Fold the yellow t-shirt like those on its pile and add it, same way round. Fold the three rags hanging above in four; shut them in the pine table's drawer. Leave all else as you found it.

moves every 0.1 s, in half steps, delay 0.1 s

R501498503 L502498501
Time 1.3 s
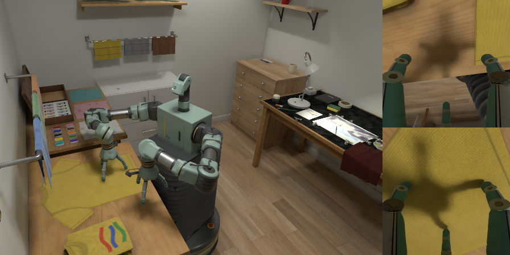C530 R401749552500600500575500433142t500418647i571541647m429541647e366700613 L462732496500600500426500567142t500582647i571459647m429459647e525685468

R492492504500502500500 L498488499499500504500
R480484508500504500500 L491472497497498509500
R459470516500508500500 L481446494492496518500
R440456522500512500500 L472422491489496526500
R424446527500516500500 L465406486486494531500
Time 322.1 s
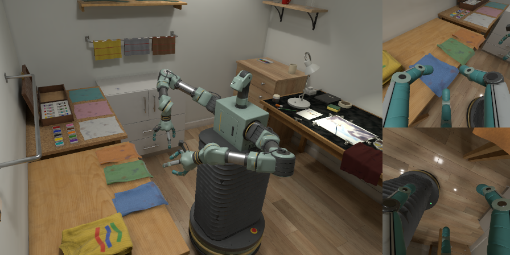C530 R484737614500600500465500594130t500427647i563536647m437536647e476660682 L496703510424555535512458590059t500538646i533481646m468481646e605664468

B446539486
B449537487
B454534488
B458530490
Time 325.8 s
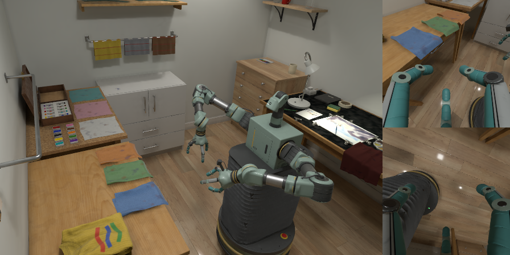C530 R525763616500600500471500596127t500428647i562536647m438535647e526685684 L532728511426555539517458589059t500538646i533481646m468481646e641689462

R472494476481488513500t500511500i490494500m511494500
R463492467473486518500t500507500i490494500m510494500
R454492460468484521500t500504500i490494500m511494500
R451494457466482520500t500504500i490494500m511494500
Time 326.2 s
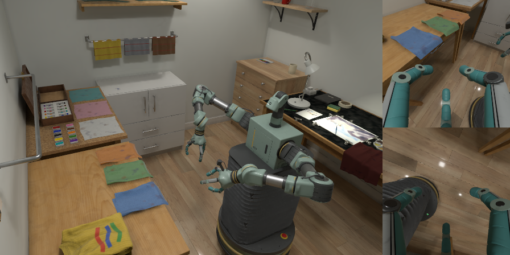C530 R520762611492599487464509593098t500440647i549528647m452528647e527687687 L532728511426555539517458589059t500538646i533481646m468481646e641689462

R451496457466482520500t500506500i490494500m511494500
R451496457467482523500t500508500i490494500m510494500
R454496455467482523500t500509500i490494500m510494500
R454496455465480522500t500509500i489494500m510494500
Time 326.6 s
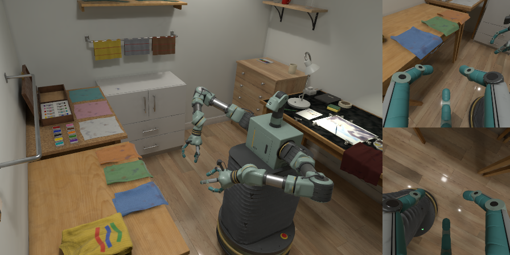C530 R512761603483594469453520586074t500449647i537521647m464521647e527692690 L532728511426555539517458589059t500538646i533481646m468481646e641689462

R454498455465480522500t500511500i490494500m509495500
R454498455465482522500t500512500i495497500m504497500
R456500456465482522500t500512500i496498500m503498500
R456500456465482522500t500502500e497536508
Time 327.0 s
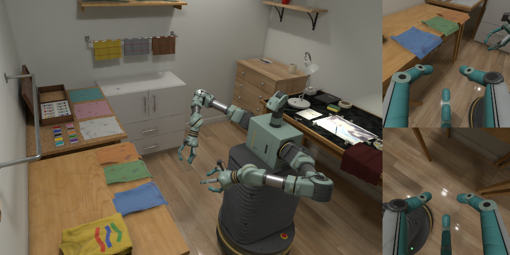C530 R504761595477584450442529576052t500463647i528516647m472516647e527699693 L532728511426555539517458589059t500538646i533481646m468481646e641689462

R454502453463486522500t500506498i489494497m511494497
R450502448463490522500t500504500i499500500m501500500
R449508443462494519500t500507499i494496498m506497498
R446512440460498518500t500513497i488493495m512493495
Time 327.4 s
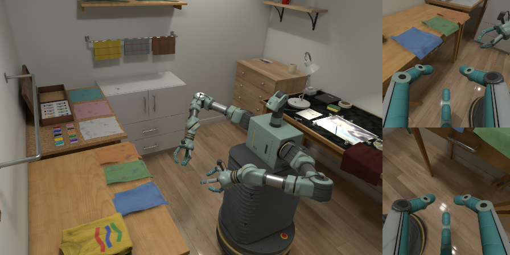C530 R496761587472569434433536565040t500469646i523513646m477513646e526705693 L532728511426555539517458589059t500538646i533481646m468481646e641689462

R447520438458500518500t500501500i504502501m497502501
R447524436459500516500
R449530437459500516500
R451532438458500518500t500498501e494630467
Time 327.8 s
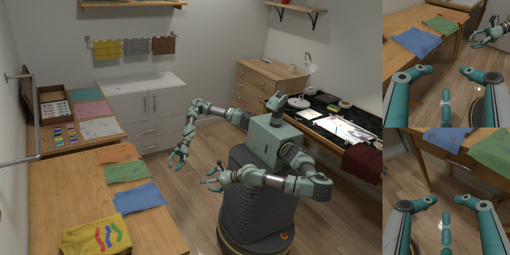C530 R487764576467551420430543557042t500470646i525514646m475514646e523718690 L532728511426555539517458589059t500538646i533481646m468481646e641689462

R452536436458500518500e504652461
R452538440458500518500e514662456
R458536448466500514500e519644454
R468532462473502512500e520616458
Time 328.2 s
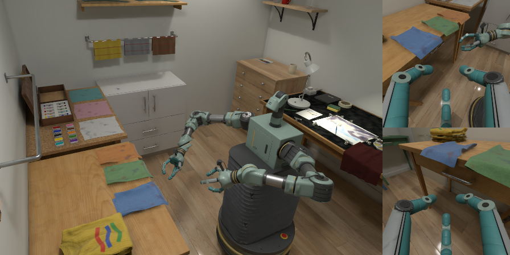C530 R478770565464527411425548545044t500470647i526515647m474515646e524740683 L532728511426555539517458589059t500538646i533481646m468481646e641689462

R480520477483502507500e516576470
Re508540482
R497502497495500503500
hold
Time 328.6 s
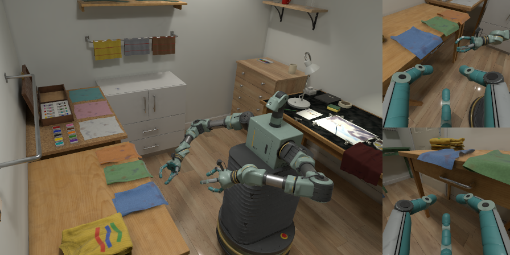C530 R476772563463521410424549543044t500470647i526515647m474515646e526750680 L532728511426555539517458589059t500538646i533481646m468481646e641689462

hold
R502496501
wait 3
R502496501
hold
hold
R501498492t500501500i499499500m501499500
R497498482497502501500t500508498i491495497m509495497
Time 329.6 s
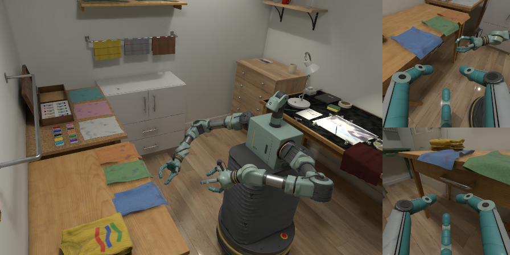C530 R476772563463521410424549543044t500470647i526515647m474515646e526750680 L532728511426555539517458589059t500538646i533481646m468481646e641689462

R492502468495502503500t500503500i497498500m503498500
R487504458493502502500t500507498i492495497m508495497
R484504453492502504500t500514495i483491493m516491493e497536444
R481504449491502503500t500502499i497499499m503499499e499536441
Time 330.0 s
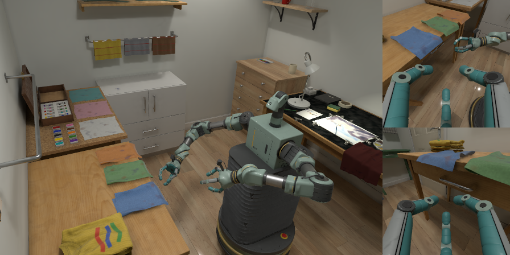C530 R475773558462518409424549542028t500477645i519511645m482511644e526754674 L532728511426555539517458589059t500538646i533481646m468481646e641689462

R481504449491502503500t500494502i507504503m493504503e499534439
R476504450491502503500t500491504i511506505m489506505e498528436
R476504452491502503500e495520437
R471502453491502503500
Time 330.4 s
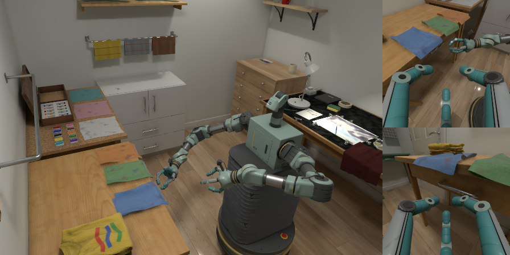C530 R471774550461513409423550540033t500475646i521512646m479512646e526759665 L532728511426555539517458589059t500538646i533481646m468481646e641689462

R469500454492502504500
R468500456
R466498457
R465500459
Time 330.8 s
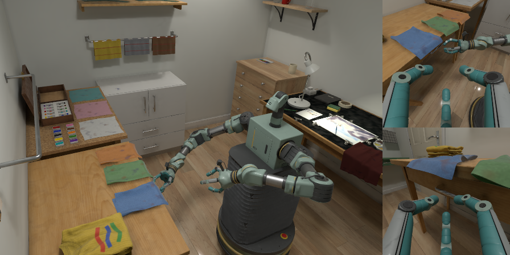C530 R466774542460509409423550539035t500474647i522513647m478513646e524758656 L532728511426555539517458589059t500538646i533481646m468481646e641689462

R463498460
R461498464
R463496471
R471496478e485460451
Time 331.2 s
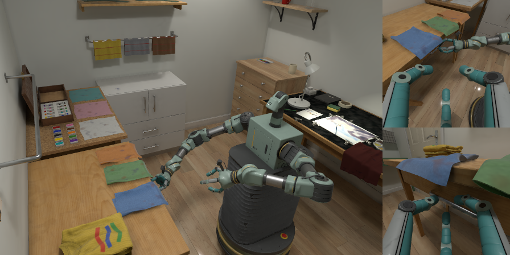C530 R460775536460509409423550539035t500474647i522513647m478513646e520752646 L532728511426555539517458589059t500538646i533481646m468481646e641689462

R483496488e488470465
R491496495e494482479
hold
hold
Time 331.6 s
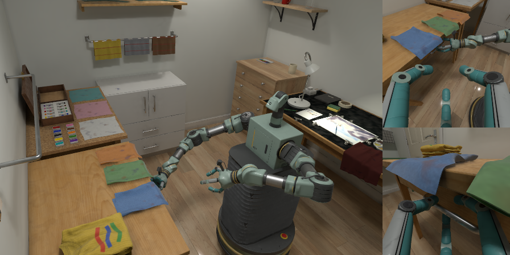C530 R456774533460509409423550539035t500474647i522513647m478513646e519749643 L532728511426555539517458589059t500538646i533481646m468481646e641689462

hold
hold
Rt500506500i496497500m504498500
R502496501
R500498500t500506500i495497500m504498500
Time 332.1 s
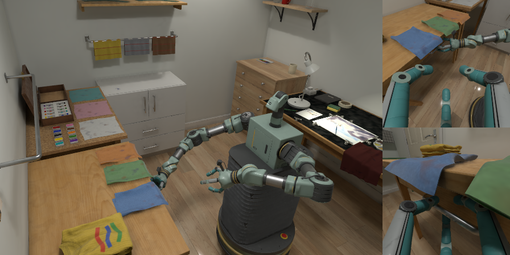C530 R456774533460509409423550539029t500478647i520511647m480512647e519749643 L532728511426555539517458589059t500538646i533481646m468481646e641689462

R498498499t500506500i495498500m504497500
R496498499t500506500i495498500m504497500
R494498498t500506500i495497500m504497500
R494498498t500506500i495497500m505498500
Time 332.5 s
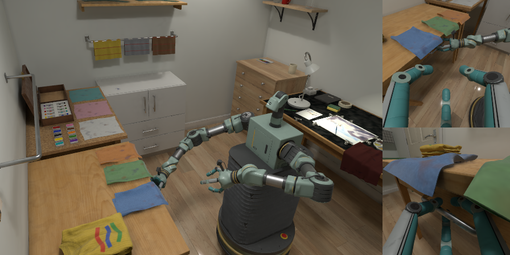C530 R455774533460509409423550539015t500486647i514508647m485508647e519748641 L532728511426555539517458589059t500538646i533481646m468481646e641689462

R494498498t500506500i495497500m505498500
R494498498t500507499i495497500m505498500
R496498499t500507499i495497500m505497500
Ri495497500m505497500
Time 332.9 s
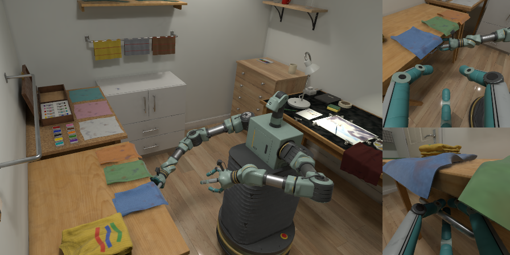C530 R454775532460509409423550539004t500492647i509505647m490506647e519747640 L532728511426555539517458589059t500538646i533481646m468481646e641689462

Rt500504500i495497500m505497500
Rt500503499i496497499m505497499
Rt500509496i490494494m509494495
R502498501t500516491i481489487m517490488
Rt500519489i478487484m521488485
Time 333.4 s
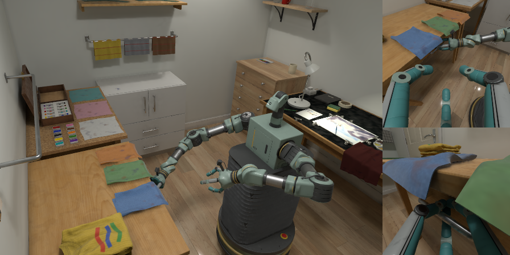C530 R454775532460509409423550539000t500494648i506504648m494504647e519747639 L532728511426555539517458589059t500538646i533481646m468481646e641689462

Rt500513493i485491490m514492491
Rt500505497i494496496m505497497
Ri495497497m504498498
Rt500504497m504498497
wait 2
Ri494497497
R507498504
R511498506
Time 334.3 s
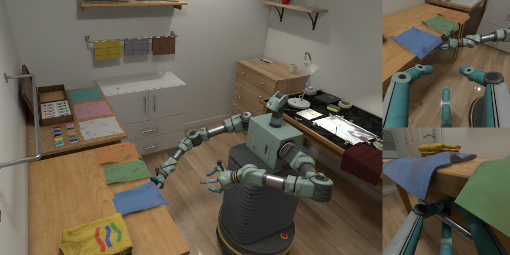C530 R454775532460509409423550539000t500493647i506504648m493504647e519747639 L532728511426555539517458589059t500538646i533481646m468481646e641689462

R518498510
R523498514t500508495i490495493m510494494
R532500519t500517489i479488483m521488485
R541502524t500526482i470483472m530483474
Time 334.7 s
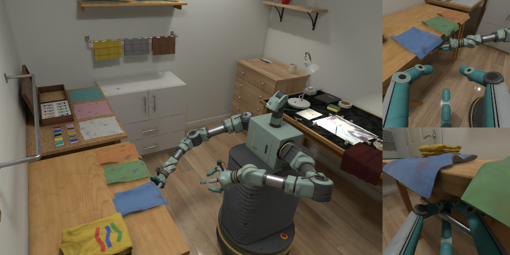C530 R456774533460509409423550539000t500494646i506504647m493505647e519749642 L532728511426555539517458589059t500538646i533481646m468481646e641689462

R551502530t500526483i470482473m530481473
R560502535
R564502536
R565502538t500525483
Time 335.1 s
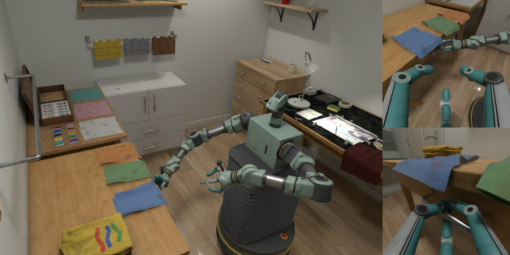C530 R462774536460508409423550539000t500496646i505504646m494505646e523757650 L532728510426555539517458589059t500538646i533481646m468481646e641689462

R565502538i470481473
R565502538
R565502538t500525483
R565502538
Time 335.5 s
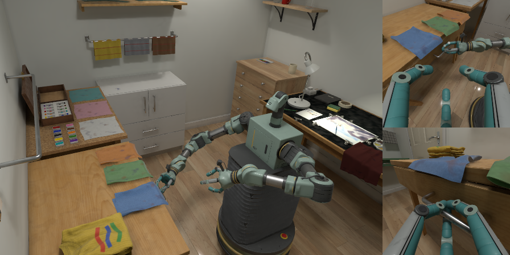C530 R471774540460508409423550539000t500496646i505505646m494506646e529766657 L532728510426555539517458589059t500538646i533481646m468481646e641689462

R565502538
R565502540
R563502540
R563502540
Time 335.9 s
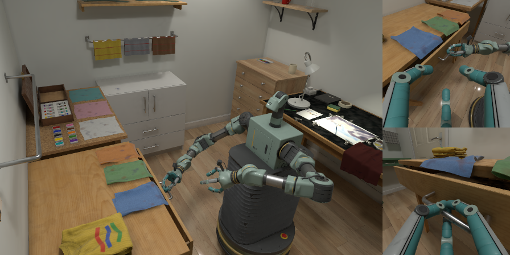C530 R480774545460508409423550539000t500496646i505505646m494506646e536774663 L532729510426555539517458589059t500538646i533481646m468481646e641689462

R560502536
R554502535
R545502530
R534502524
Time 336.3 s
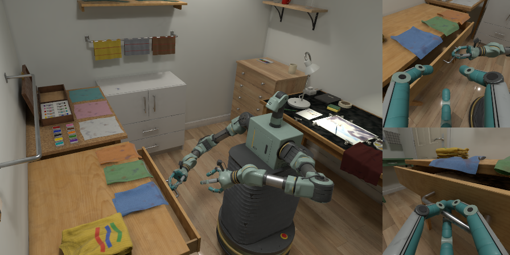C530 R488774549460508409423550539000t500496646i505505646m494506646e542779667 L532729510426555539517458589059t500538646i533481646m468481646e641689462

R523502518
hold
hold
hold
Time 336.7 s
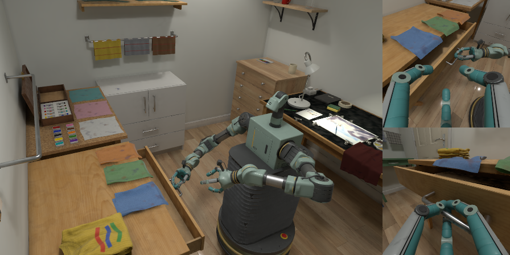C530 R491774551460508409422550539000t500496646i505505646m494505646e543780668 L532729510426555539517458589059t500538646i533481646m468481646e641689462

hold
R509502511
R515502513
R518502516
R520502517
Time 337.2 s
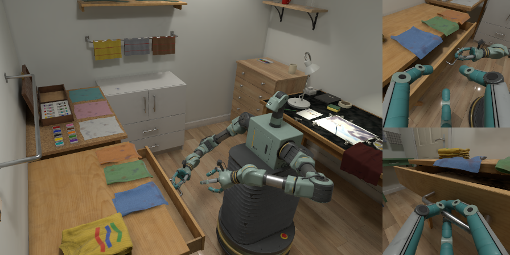C530 R492774551460508409422550539000t500496646i505505646m494505646e544780669 L532729510426555539517458589059t500538646i533481646m468481646e641689462

R520502517
R520502517
R520500517
R520500517
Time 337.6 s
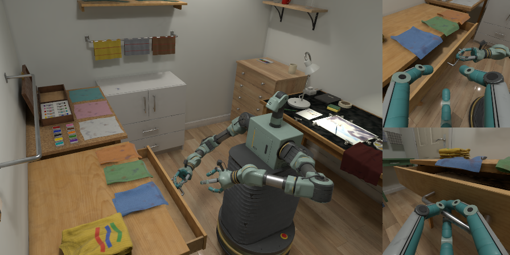C530 R494774552460508409422550539000t500496646i505505646m494505646e545781670 L532729510426555539517458589059t500538646i533481646m468481646e641689462

R520500517
R522500518
R522500518
R522500518
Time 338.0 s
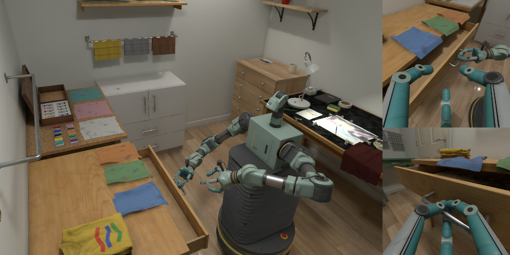C530 R496774553460508409423550539000t500496646i505505646m494505646e547782671 L532729510426555539517458589059t500538646i533481646m468481646e641689462

R520500517 L503496503
R520500515501500498500
R520500515
R520500515
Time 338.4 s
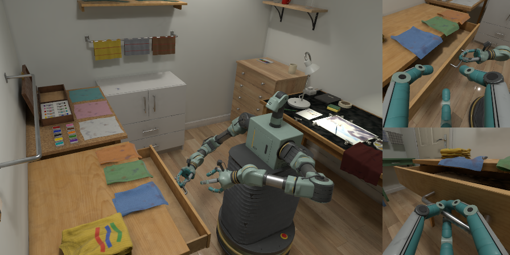C530 R499774555459509409423550539000t500496646i505505646m494505646e549783672 L532728510426555539517458589059t500538646i533481646m468481646e641689462

R522500518
R522500518
R522500518
R520500515
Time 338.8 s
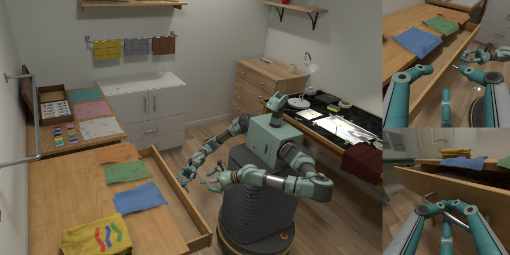C530 R501774556460509409423550539000t500496646i505505646m494505646e551784673 L532728510426555539517458589059t500538646i533481646m468481646e641689462

R520500515
R520500515
R522500518
R522500518
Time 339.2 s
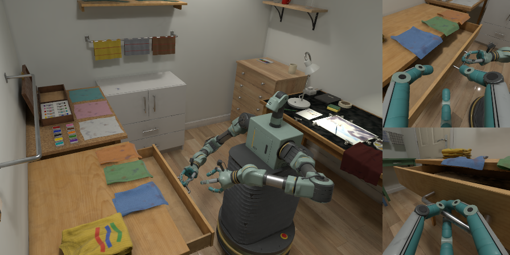C530 R503774557459509409423550539000t500496646i505505646m494505646e552785674 L532728510426555539517458589059t500538646i533481646m468481646e641689462

R522500516
R520500515501502498500
R520500515
R520500515
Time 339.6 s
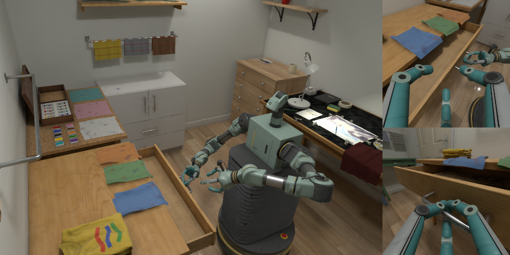C530 R505774558459509409423550540000t500496646i505505646m494505646e555786675 L532728510426555539517458589059t500538646i533481646m468481646e641689462

R520500515
R520500515
R522500516
R522500518
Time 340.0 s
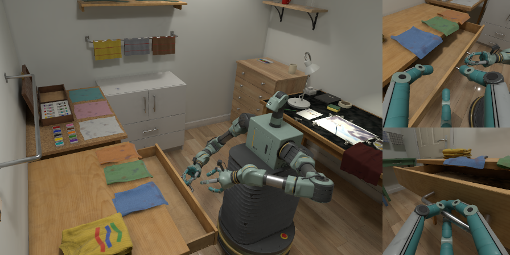C530 R507774559459509409423551540000t500496646i505505646m494506646e556787676 L532728510426555539517458589059t500538646i533481646m468481646e641689462

R522500516
R522498516
R522498516
R522498516
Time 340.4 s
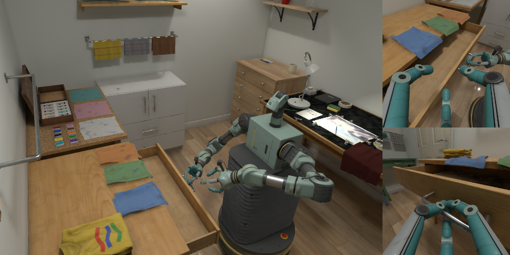C530 R510774560459509409424551540000t500496646i505505646m494506646e559788677 L532729510426555539517458589059t500538646i533481646m468481646e641689462

R520498515
R520498515
R520498515
R522498516
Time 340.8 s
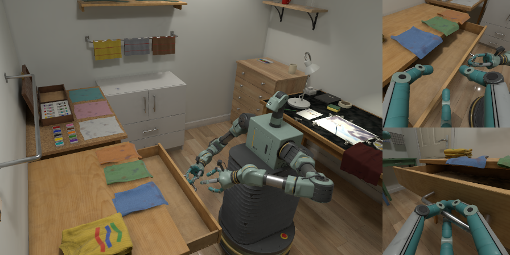C530 R512774561459509409424551540000t500496646i505505646m494506646e561790677 L532728510426555539517458589059t500538646i533481646m468481646e641689462

R522498516
R522498516
R522498516
R520498515
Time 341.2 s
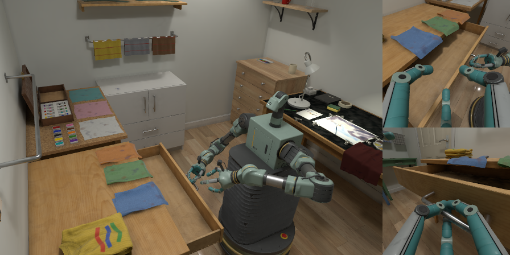C530 R514774562459509409423551540000t500496646i505505646m494506646e564791678 L532728510426555539517458589059t500538646i533481646m468481646e641689462

R520498515
R520498515
R522498516
R522498516
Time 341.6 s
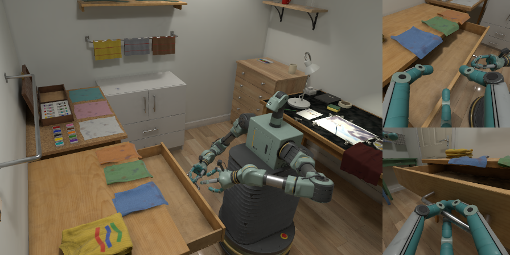C530 R516774564459509409424551540000t500496646i505505646m494506646e566792679 L532728510426555539517458589059t500538646i533481646m468481646e641689462

R520498515
R520498515
R520498515
R520498515
